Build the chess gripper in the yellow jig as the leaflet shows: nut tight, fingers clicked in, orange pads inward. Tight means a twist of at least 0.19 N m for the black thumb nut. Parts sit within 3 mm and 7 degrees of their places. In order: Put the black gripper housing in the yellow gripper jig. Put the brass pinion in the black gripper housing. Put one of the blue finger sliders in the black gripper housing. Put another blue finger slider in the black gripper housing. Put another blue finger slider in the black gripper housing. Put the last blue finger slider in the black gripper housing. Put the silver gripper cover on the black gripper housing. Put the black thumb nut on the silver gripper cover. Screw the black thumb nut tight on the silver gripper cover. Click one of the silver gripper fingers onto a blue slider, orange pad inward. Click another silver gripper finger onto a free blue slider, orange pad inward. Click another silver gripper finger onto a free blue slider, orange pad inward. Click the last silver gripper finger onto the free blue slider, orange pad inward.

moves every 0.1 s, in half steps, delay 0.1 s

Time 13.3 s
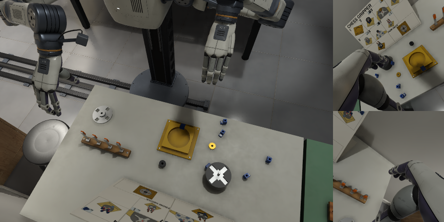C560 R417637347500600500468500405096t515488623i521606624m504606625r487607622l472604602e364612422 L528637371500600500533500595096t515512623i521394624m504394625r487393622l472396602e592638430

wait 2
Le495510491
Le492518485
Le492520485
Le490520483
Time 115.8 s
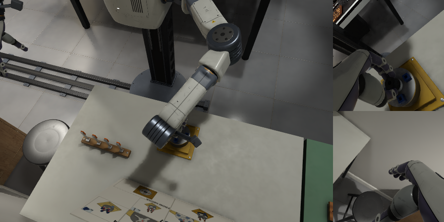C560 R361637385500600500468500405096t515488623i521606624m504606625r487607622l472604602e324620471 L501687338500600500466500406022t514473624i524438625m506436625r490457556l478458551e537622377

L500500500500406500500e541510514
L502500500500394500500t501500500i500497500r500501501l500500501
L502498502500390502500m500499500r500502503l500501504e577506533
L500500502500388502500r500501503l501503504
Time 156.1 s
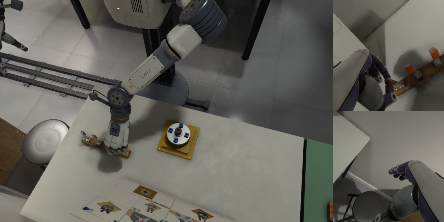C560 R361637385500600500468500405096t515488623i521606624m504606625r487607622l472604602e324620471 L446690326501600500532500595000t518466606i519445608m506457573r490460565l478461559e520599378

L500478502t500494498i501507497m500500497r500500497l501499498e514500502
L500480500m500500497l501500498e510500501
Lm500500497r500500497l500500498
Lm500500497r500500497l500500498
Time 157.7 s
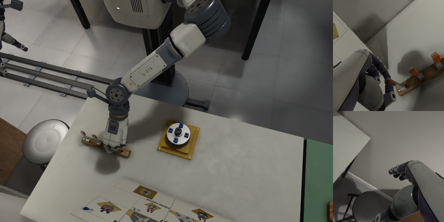C560 R361637385500600500468500405096t515488623i521606624m504606625r487607622l472604602e324620471 L446685326501600500532500595000t517465606i519446608m507456564r491459557l480462554e523600378

L530464505498480502500e536500506
L555454510498462500500e551504508
L577452512498446500500e551494514
L589456514498436500500e544484517
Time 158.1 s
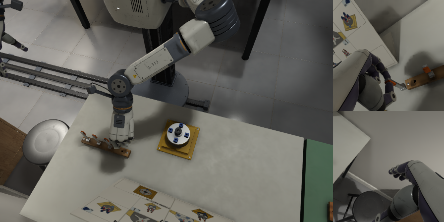C560 R361637385500600500468500405096t515488623i521606624m504606625r487607622l472604602e324620471 L455678327500600499512501599000t517465606i519446608m507456564r491459557l480462554e530600379

L593462516498430500500e545494515
L595468516496430500500e539500512
L597474517496430498500e531494513
L597478517498430498500e525490513
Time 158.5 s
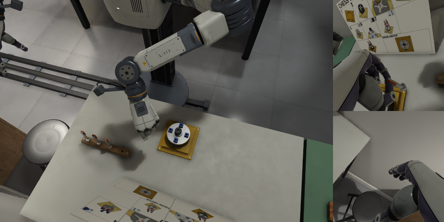C560 R361637385500600500468500405096t515488623i521606624m504606625r487607622l472604602e324620471 L472671330500600496468503595000t517465606i519446608m507456564r491459557l480462554e540598383

L595482516498428498500e523490513
L595488514498428496500
L595496514498430496500
L585506513500438496500
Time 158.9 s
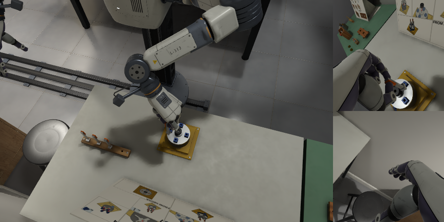C560 R361637385500600500468500405096t515488623i521606624m504606625r487607622l472604602e324620471 L495667334504600495421506561000t517465606i519446608m507456564r490459557l480462554e545597385

L571516512500448496500
L546526507500466498500
L520528502500484498500e498508496
L506518501
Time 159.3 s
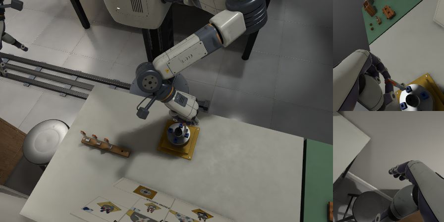C560 R361637385500600500468500405096t515488623i521606624m504606625r487607622l472604602e324620471 L508671337506600497406507533000t517465606i519446608m507456564r491459557l480462554e550600386

hold
hold
L500500500
hold
L498504500
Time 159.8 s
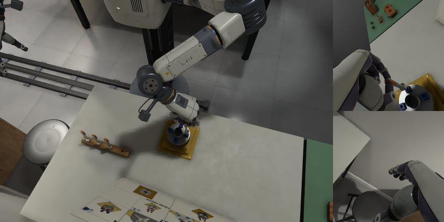C560 R361637385500600500468500405096t515488623i521606624m504606625r487607622l472604602e324620471 L509672337507600497406508532000t517465606i519446608m507456564r490459557l480462554e549601386

L498506500
L500506500
L500506500
hold
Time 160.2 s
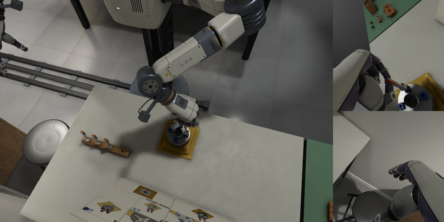C560 R361637385500600500468500405096t515488623i521606624m504606625r487607622l472604602e324620471 L508673337507600497406508532000t517465606i519446608m507456564r490459557l480462554e549601385

L500504500
L500504500
L500504500
hold
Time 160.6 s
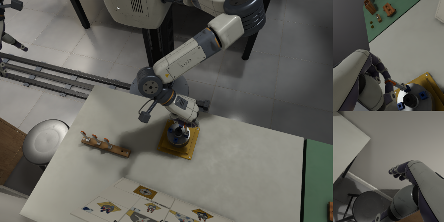C560 R361637385500600500468500405096t515488623i521606624m504606625r487607622l472604602e324620471 L508674337507600497406508532000t517465606i519446608m507456564r491459557l480462554e549601385

L500502500
hold
hold
hold
L500504500
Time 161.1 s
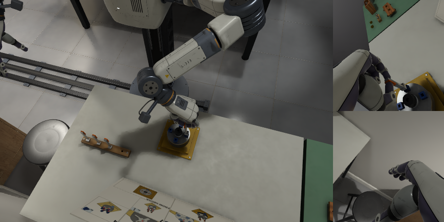C560 R361637385500600500468500405096t515488623i521606624m504606625r487607622l472604602e324620471 L508674337507600497406508532000t517465606i519446608m507456564r491459557l480462554e549602385

L500510500
L500514498
L500512498
L500508500
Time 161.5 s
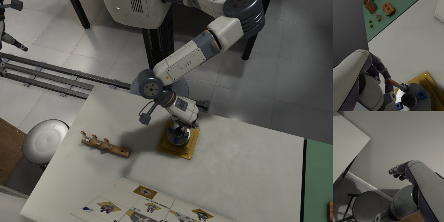C560 R361637385500600500468500405096t515488623i521606624m504606625r487607622l472604602e324620471 L508676336507600497406508532000t517465606i519446608m507456564r491459557l480462554e548603385

L500508502
hold
hold
L502502500
L502496500
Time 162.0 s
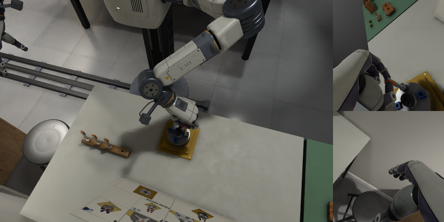C560 R361637385500600500468500405096t515488623i521606624m504606625r487607622l472604602e324620471 L508677336507600496406508532000t517465606i519446608m507456564r491459557l480462554e548603385

L500494500
hold
hold
L500500500t501497498i501503498l500500501
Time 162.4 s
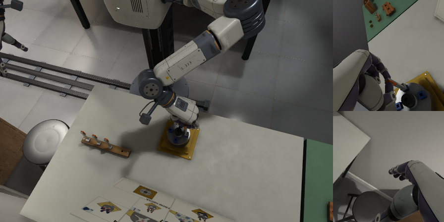C560 R361637385500600500468500405096t515488623i521606624m504606625r487607622l472604602e324620471 L509676336507600497406508532000t517465606i519446608m507456564r491459557l480462554e548603385

Lt500500499i500500499l500500501
Lt500502500i500498500l501500500
L500496500t500505501i500496500l501500500
L498482500500502500500t499511500i498487499m500500503r500500502l500500501
L490470501500506500500t499511500i498486499m500500506r500500504l500500503
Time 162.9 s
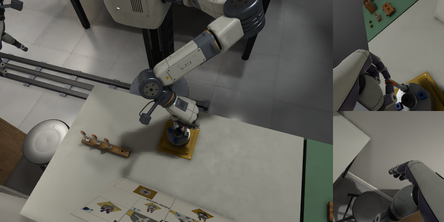C560 R361637385500600500468500405096t515488623i521606624m504606625r487607622l472604602e324620471 L509676336507600497406508532003t517468606i519443608m507456564r490459557l480462554e549603385

L466470498500520502500t500505500m500500506r500501503e490478503
L438474495502538502500i500497500m500500506r499499504
L408482492502556502500r499500504l500500501
L390492490502568502500m500500503l500500501
